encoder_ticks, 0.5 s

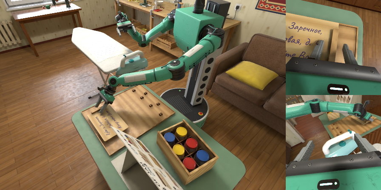R joints 40 30 -7 108 -75 86 -29, 557 -158 324, 4 96 -28, 99 -7 -10, 110. L joints 79 22 -94 48 -130 48 61, 914 278 50, 66 18 -73, 27 -96 1, 52. Torso joints 582. Base. Camera 916 1042 803, -28 -69 -67, -93 38 -1
2509,2385,1963,3276,1195,3032,1713,110,2948,2302,976,2597,572,2598,2738,52,582,0,0,2048

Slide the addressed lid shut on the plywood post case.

2509,2384,1963,3276,1195,3032,1713,110,2947,2301,977,2594,573,2598,2735,6,582,0,0,2048
